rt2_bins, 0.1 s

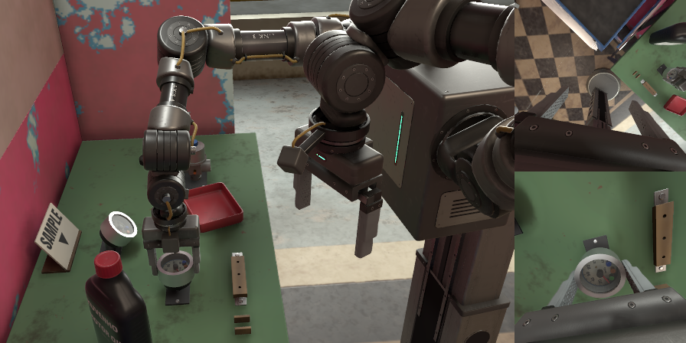R 521 -83 60, 0 0 -100, -98 17 0, 76. L 330 281 418, 0 0 -100, 34 -94 0, 110. Base. Camera 556 813 862, -20 -82 -54, -97 24 -1

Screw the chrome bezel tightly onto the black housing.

0 128 128 128 128 128 89 88 128 128 128 128 128 128 0 128 128 128
